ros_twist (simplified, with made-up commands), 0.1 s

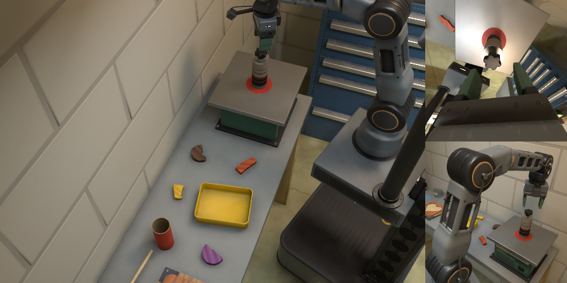R 487 62 351, 1 0 -100, 73 -68 0, 62. Camera -132 1011 1287, 41 -45 -79, -77 -64 -4

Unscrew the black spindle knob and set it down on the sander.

twist: {linear: {x: 0.000, y: 0.014, z: -0.048}, angular: {x: 0.00, y: 0.00, z: 0.00}}
gripper: {position: 0.054}
